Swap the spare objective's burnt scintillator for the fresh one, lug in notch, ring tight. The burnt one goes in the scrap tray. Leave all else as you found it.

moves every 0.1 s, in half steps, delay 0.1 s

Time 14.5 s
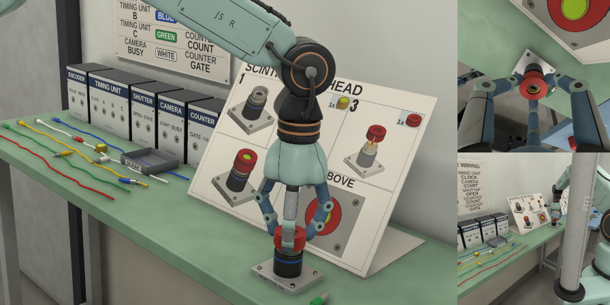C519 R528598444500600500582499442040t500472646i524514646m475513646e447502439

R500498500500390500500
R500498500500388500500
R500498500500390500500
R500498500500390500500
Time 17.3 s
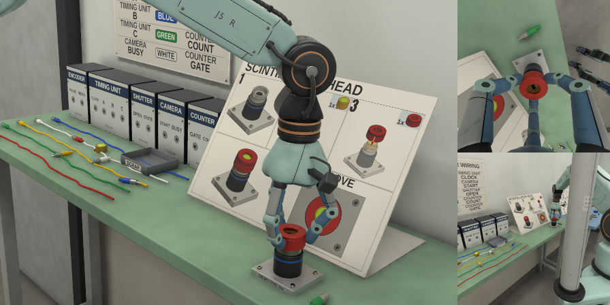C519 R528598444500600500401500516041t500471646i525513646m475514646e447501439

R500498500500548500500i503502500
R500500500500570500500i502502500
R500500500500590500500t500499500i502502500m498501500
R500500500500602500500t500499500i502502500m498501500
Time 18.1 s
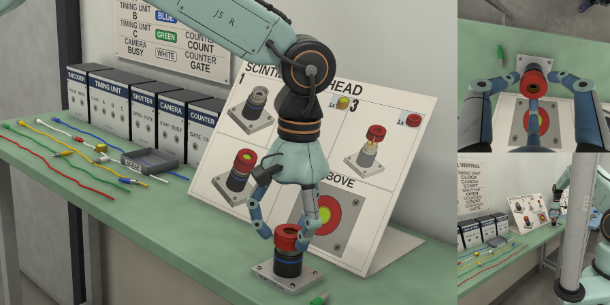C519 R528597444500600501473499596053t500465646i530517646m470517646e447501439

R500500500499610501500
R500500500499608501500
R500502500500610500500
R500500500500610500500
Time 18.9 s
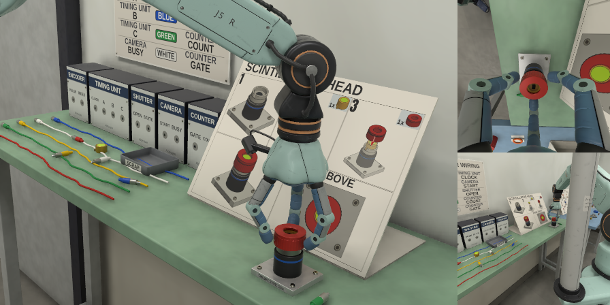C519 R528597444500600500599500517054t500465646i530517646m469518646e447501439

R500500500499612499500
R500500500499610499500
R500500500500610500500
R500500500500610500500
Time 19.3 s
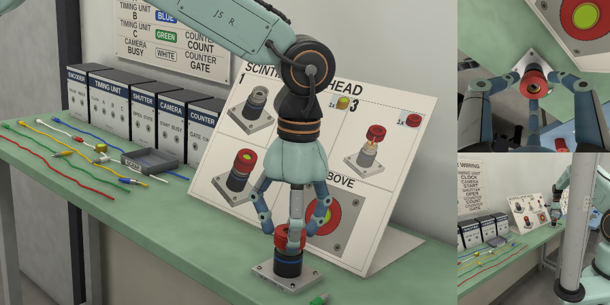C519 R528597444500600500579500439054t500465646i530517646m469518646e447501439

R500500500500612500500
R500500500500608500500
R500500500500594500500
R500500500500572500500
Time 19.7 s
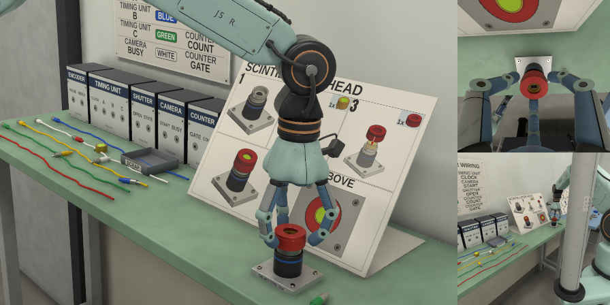C519 R528597444500600500509500400054t500465646i530517646m469518646e447501439

R500500500500540500500
hold
hold
hold
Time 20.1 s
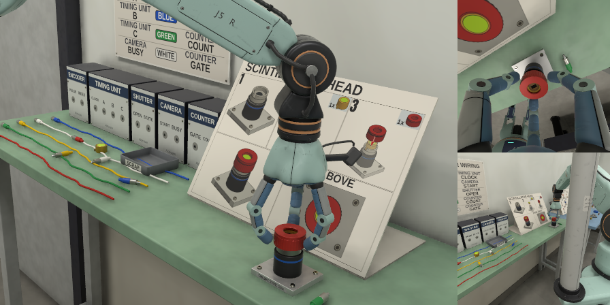C519 R528597444500600500475500403054t500465646i530517646m469518646e447501439

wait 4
R500502500t500504500i496498500m504498500
hold
R500502500500498500500i496498500
R500500500500494500500t500504500i496498500m503498500
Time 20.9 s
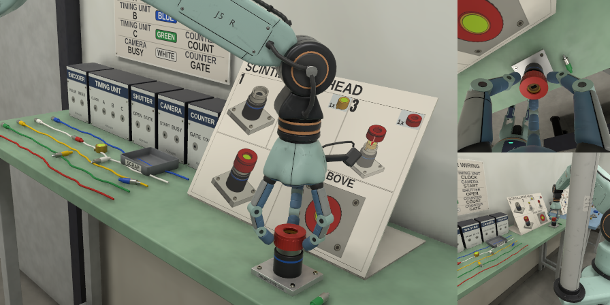C519 R528598444500600500475500403048t500468646i528516646m472516646e447502439

R500500500500486500500i496498500m503498500
R500500500500474500500t500504500i500500501m503498500
R499500501500448500500t500498501i501500500m501500501
R499500501500422500500t500505499i492494497m507497498
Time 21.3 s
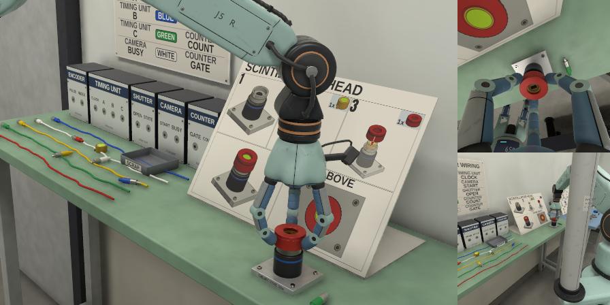C519 R528598444500600500486500401043t500471646i525515647m474515646e448502439

R500500500500404500500t500511496i483489493m515492494
R500500500500394500500t500517493i478486489m521488490
R500498500500392500500
R500498500500388500500t500515494m520490491
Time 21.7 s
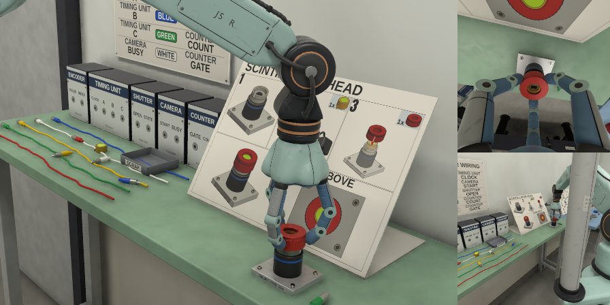C519 R528598444500600500551500414040t500472646i524515647m475513646e447501439

R500498500500388500500i480488490
R500498500501388501500
R500498500501390501500
R500498500500388500500
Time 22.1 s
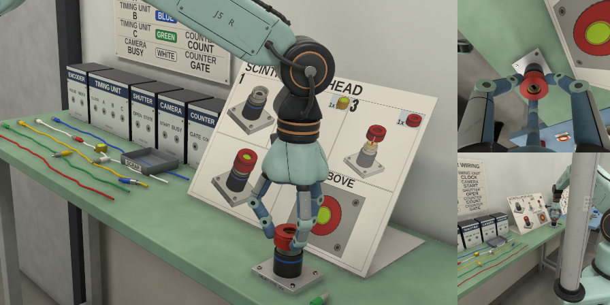C519 R528598444500600500598500479040t500472646i524515646m475513646e447501439

R500498500500388500500
R499498501500388500500
R499498501500390500500
R499498501500388500500
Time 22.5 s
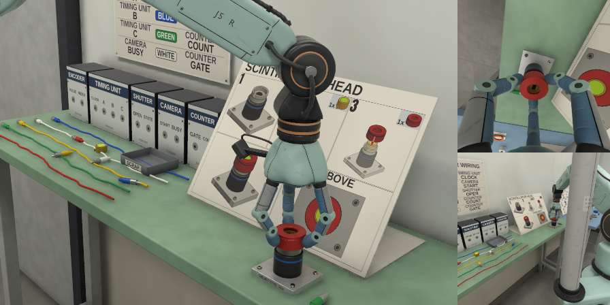C519 R528598444500600500581500558040t500472646i524515646m475513646e447501439

R499498501500388500500
R499498501500388500500
R499498501499390501500
R499498501499390501500
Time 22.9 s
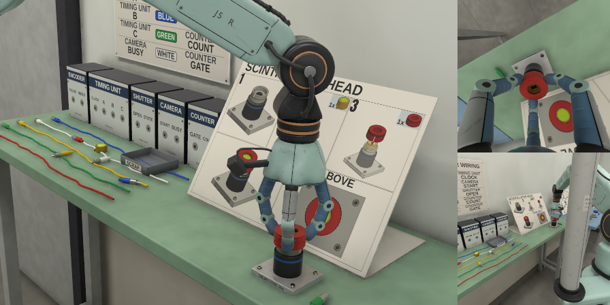C519 R528598444501600500511500599040t500472646i524515646m475513646e447501439

R499498501500388500500
R499498501501390501500
R499498501500390500500
R499498501500392500500
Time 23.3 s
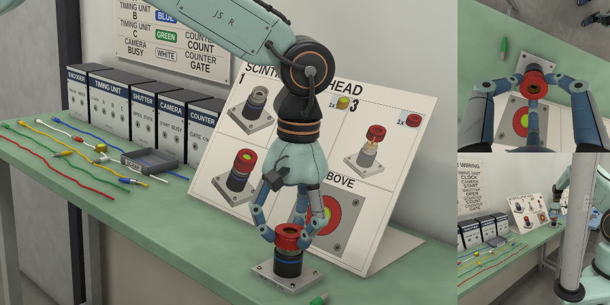C519 R528598444500600500435500576040t500472646i524515646m475513646e447501439

R499498501500412500500
R500498500500436500500
R500498500500466500500
hold
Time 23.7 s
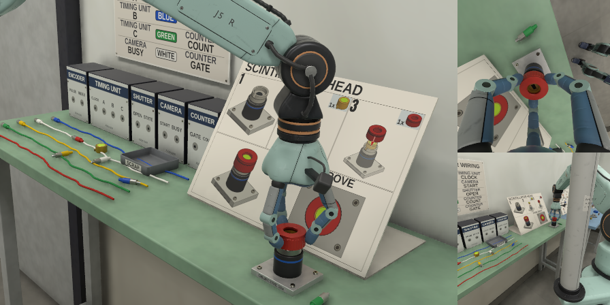C519 R528598444500600500402500519040t500472646i524515646m476513646e447501439

hold
hold
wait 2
R497496500
hold
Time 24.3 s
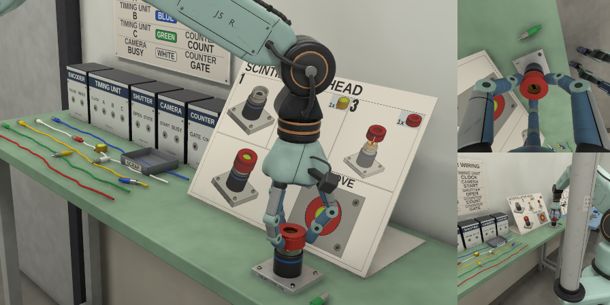C519 R528598444500600500401500515040t500472646i524514646m476513646e447501439

hold
Rt500511496i485491494m515493494
R500496500500504500500t500504499i495497498m505498498
R500496500499514501500t500499500i501501500m499501500
R500498500500526500500t500497500i502502500m497501500
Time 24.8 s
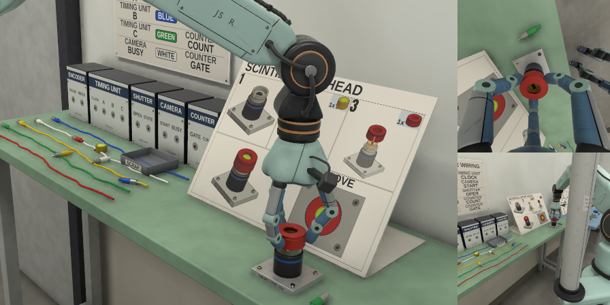C519 R528597444500600500402500518042t500471646i525514647m475514646e447501439

R499498499500548500500t500495500i504503500m496502500
R499500499500570500500
R500500500500590500500t500498500m497502500
R500500500500604500500t500499500
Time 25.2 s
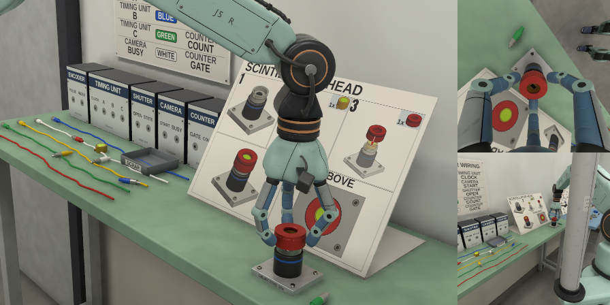C519 R528597444500600500417500556051t500466646i529517647m471516646e447501439

R499500501500610500500i501500500
R499500501500612500500t500499500m499501500
R500500500500610500500
R500500500500610500500
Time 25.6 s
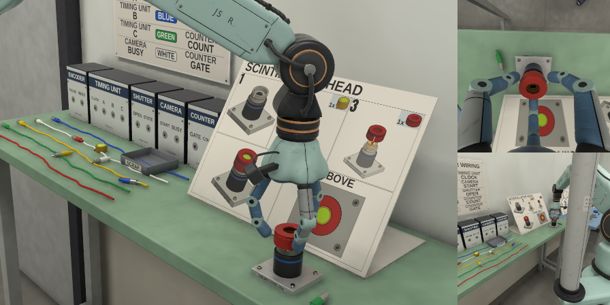C519 R527597444501600500484500599053t500466646i530517647m470517646e447501439

R500500500500610500500
R500500500500610500500
R500500500500612500500
R500500500500610500500
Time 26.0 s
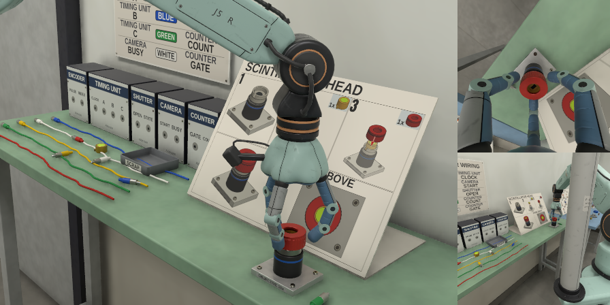C519 R527597444501600500562500578053t500465646i530517647m470517646e447501439

R500500500500612500500
R500500500500612500500
R500500500500608500500
R500500500500612500500
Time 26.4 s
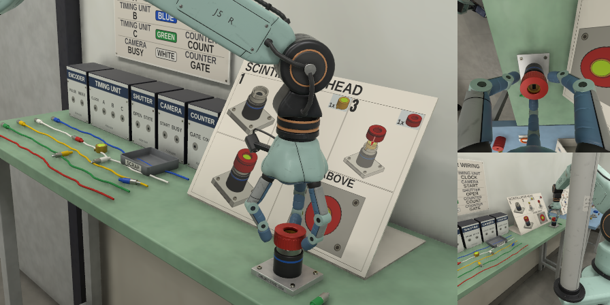C519 R527597444500600500600500507053t500465646i530517647m470517646e447501439

R500500500500612500500
R501500499500612500500
R501500499500612500500
R500500500500610500500
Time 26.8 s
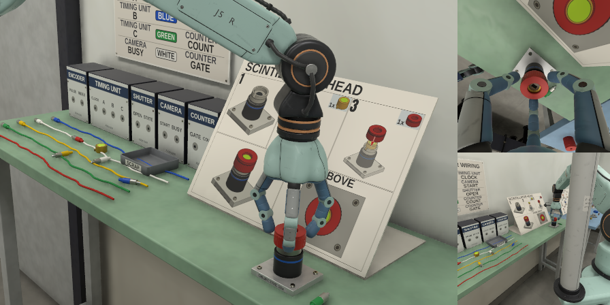C519 R528597444500600500572500431053t500465646i530517647m470517646e447501439

R500500500499610499500
R500500500499608499500
R501500501501594499500
R500500500500572500500
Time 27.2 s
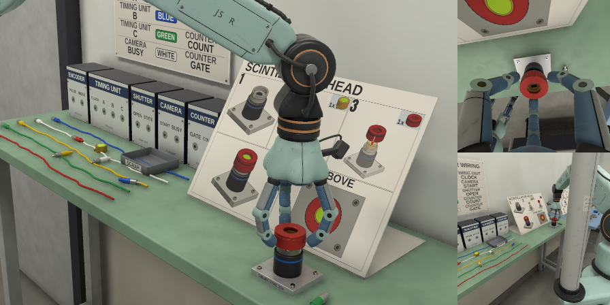C519 R528597444500600500500500400053t500465646i530517647m470517646e447501439

R500500500500540500500
R500500500500514500500
R500500500
hold
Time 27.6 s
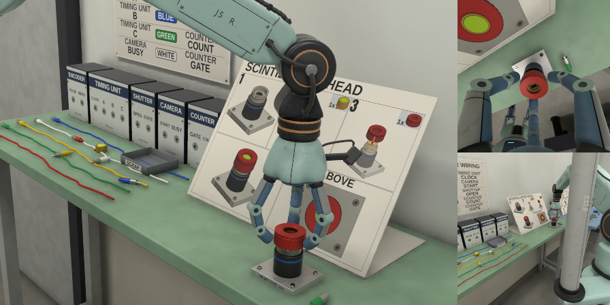C519 R528597444500600500475500403053t500465646i530517647m470517646e447501439

hold
hold
hold
R500502500
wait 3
Rt500505500i495497500m504498500
R500498500499498499500
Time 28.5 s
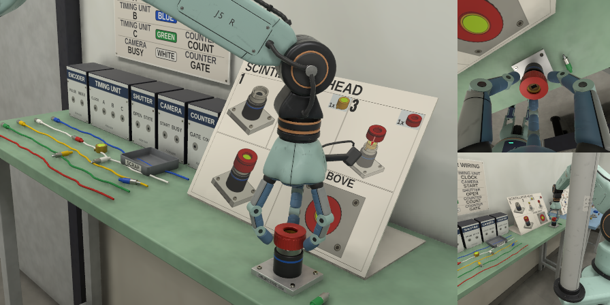C519 R528597444500600500475500403053t500465646i530517647m470517646e447501439

R500498500499496499500m504498500
R500500500500494500500t500505500i495497500m504498500
R500500500500486500500i499500500m504498500
R500500500500474500500t500499500m504498500
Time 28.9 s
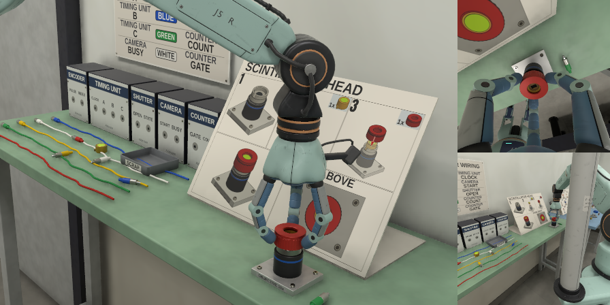C519 R528597444501600500478500403044t500470647i526515647m474515646e447501439

R499500501500448500500t500505498i492495497m507496498
R500500500501424501500t500512496i483489493m515492494
R500500500501406501500t500518493i477485489m520489490
R500500500500394500500m520489490
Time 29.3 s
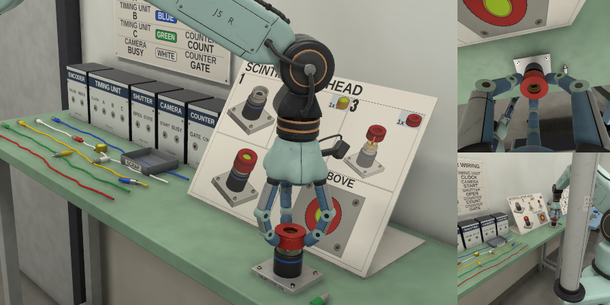C519 R528597444500600500515500401041t500472646i525515647m475514647e447501439

R500500500500388500500i479486489
R500500500500390500500t500516494
R500500500500390500500m520490491
R500500500500392500500
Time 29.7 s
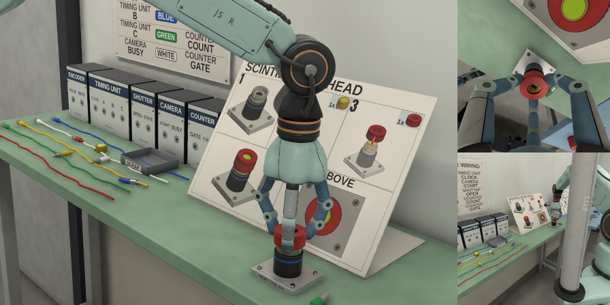C519 R528597444500600500582500443040t500472646i524515647m475513646e447501439

R500500500499388501500
R500500500499390501500
R499500501500390500500
R499500501500388500500
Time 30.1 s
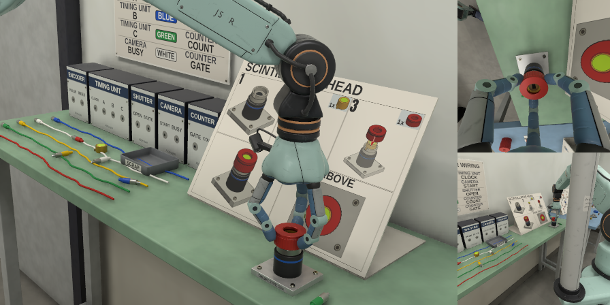C519 R528597444500600500598500520040t500472646i524515647m476514646e447501439

R500500500500392500500
R500500500500390500500i480485490
R499500501499390501500
R499500501499388501500
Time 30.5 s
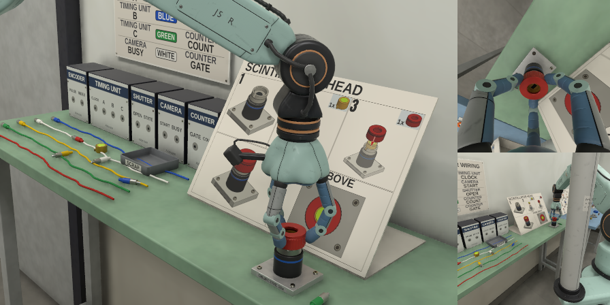C519 R528597444501600500551499586040t500472646i524515647m475513646e447501439

R499498501500388500500
R500498500500390500500
R500498500500390500500
R499496501500390500500
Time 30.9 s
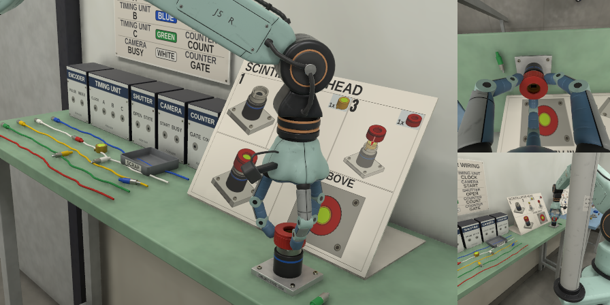C519 R528597444501600500471500596040t500472646i524514647m476513646e447501439

R499496501500390500500
R500496500500390500500
R500496500499412501500
R500496500500436500500
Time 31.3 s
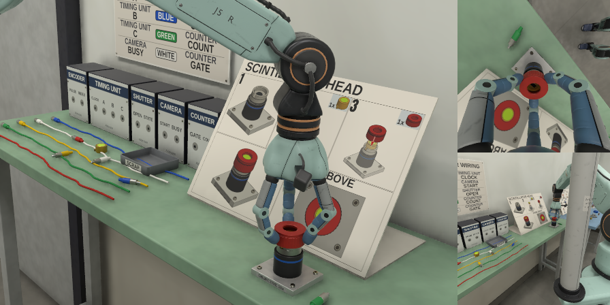C519 R528597445501600500410500544040t500472646i525514647m476514646e447501439

R500496500500466500500
R500498500500490500500
R500500500
hold
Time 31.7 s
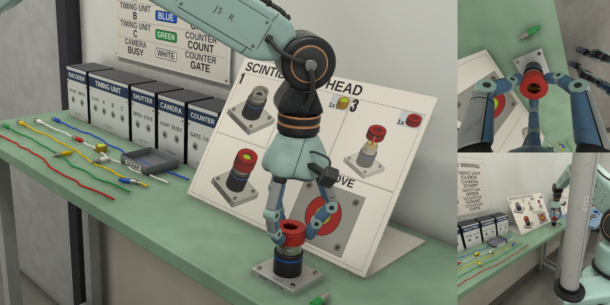C519 R528596445500600500401500515040t500472646i525514647m476514646e447500439

R500498500
R500484500
R497470503500504500500
R484466515500514500500
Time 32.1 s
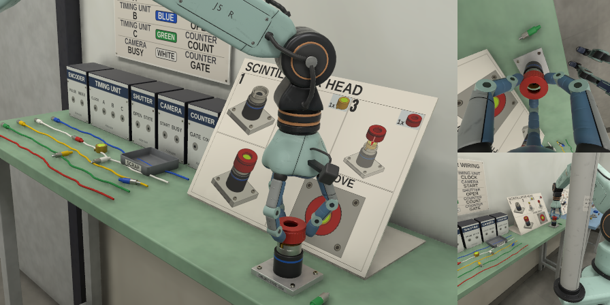C519 R528594445500600500401500516040t500472646i525514647m476514646e447500439

R468474530500524500500
R457492541500530500500
R451514547500532500500
R451530547500532500500
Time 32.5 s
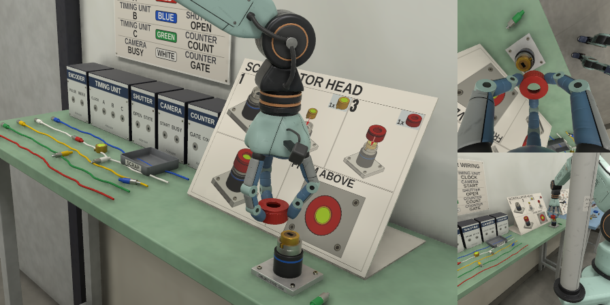C519 R520590452501600500406501534040t500472646i525514647m476514646e442492442

R454538544500532500500
R458550540501534501500
R465556533501532501500
R477554522500528500500
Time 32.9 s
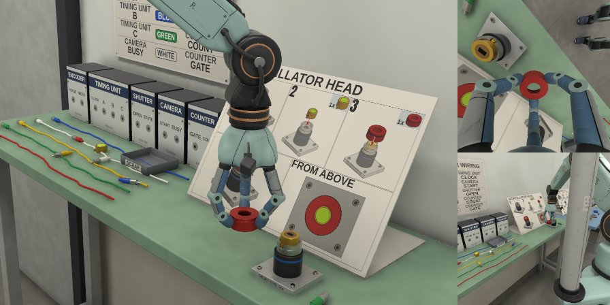C519 R510600460501600500417500556040t500472646i525514647m476514646e438489446

R487546512500522500500
R494532506500514500500
R497520503500508500500
hold
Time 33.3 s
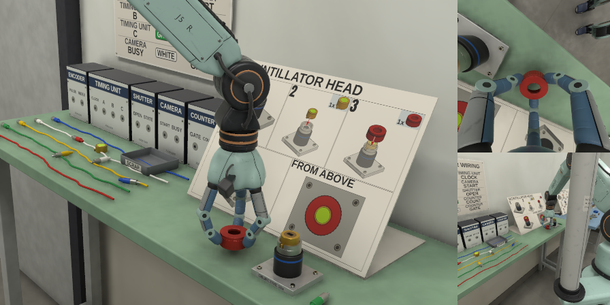C519 R508608463501600500426501567040t500472646i525514647m476514646e440492448

R500502500
hold
hold
R500508500
R500516500
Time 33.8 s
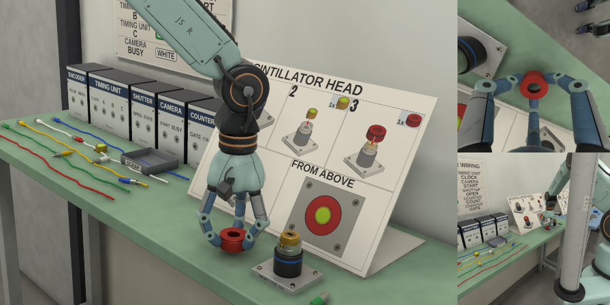C519 R508609463501600500427501568040t500472646i525514647m476514646e441492449

R500516500
R501508499
hold
hold
R500502500
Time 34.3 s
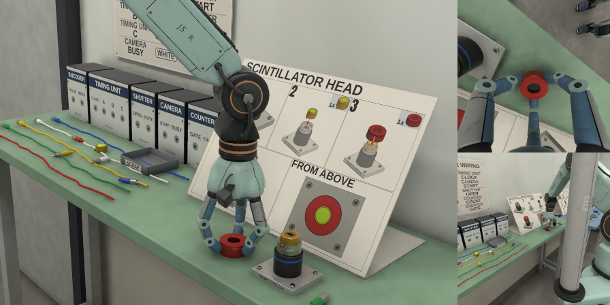C519 R508612463501600500426501568041t500471646i525514647m476514646e442494449

hold
Rt500512496i484490493m514492494
Rt500504498i494497498m505497498
Rt500499500i501500500m499501500
Rt500497500i503501500m497502500
Rt500495500i504502500m496502500
Rt500495500i505503500m495503500
Ri503502500
Rt500499500m498501500
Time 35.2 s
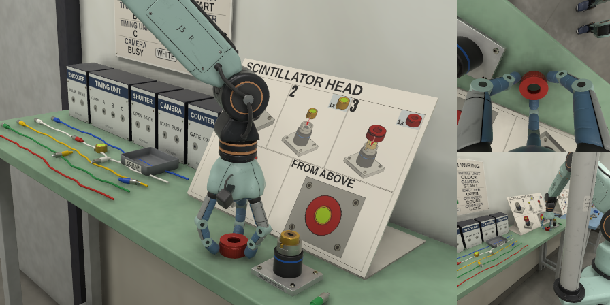C519 R508612463501600500426500568052t500466646i530516647m471517646e442494449

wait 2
R500496500
R500482500i499500499
R500464500501504501500
R503448497501514501500
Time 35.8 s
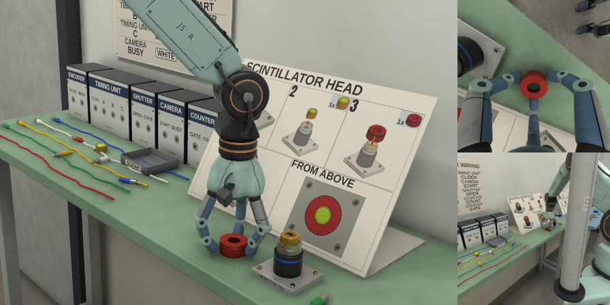C519 R508611463501600500426501568053t500465646i530517647m470517646e441493449

R509438489499522501500
R519434479499528501500
R530434471500532500500
R542442463500534500500
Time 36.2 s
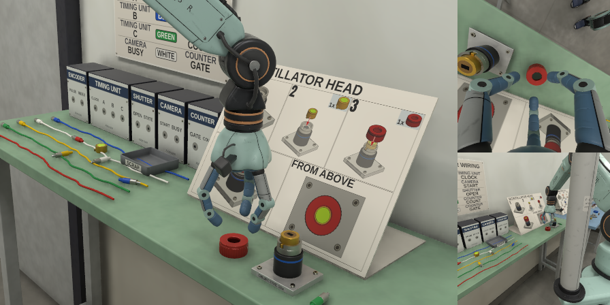C519 R510598461500600500437500578053t500465646i530517646m470517646e438488447

R548456454500534500500
R552476450500534500500
R555490448500532500500
R545508457500526500500
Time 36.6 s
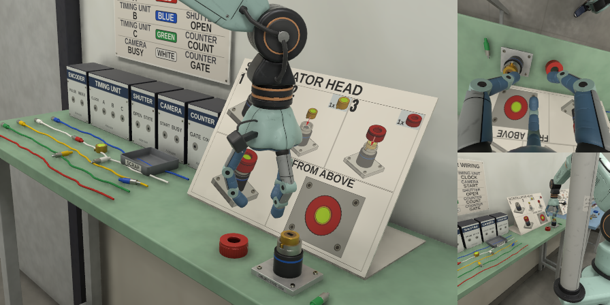C519 R520588451500600500460500591053t500465646i530517646m470517646e440491442

R532522470500522500500
R517526483499516499500
R507522493499510499500
R501512499
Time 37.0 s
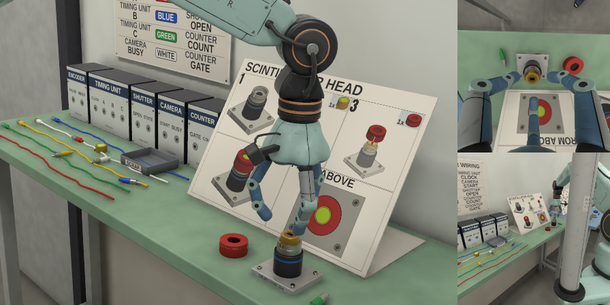C519 R527591445500600500475500597053t500465646i530517646m470517646e446499439

hold
R500502500
hold
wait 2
R500506500t500505500i496498500m504498500
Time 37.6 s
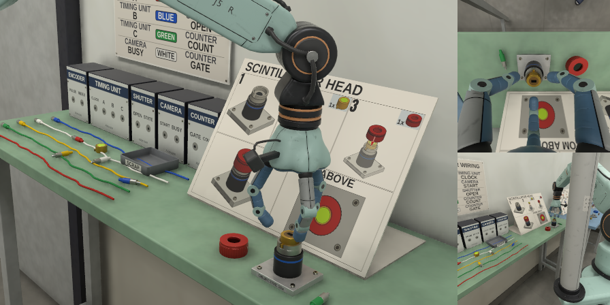C519 R528593444500600500477500597053t500465646i530517646m470517646e446499439

R500512500
R500514500m504498500
R500512500t500504500i497498500m504498500
R500510500t500504500i497498500m504498500
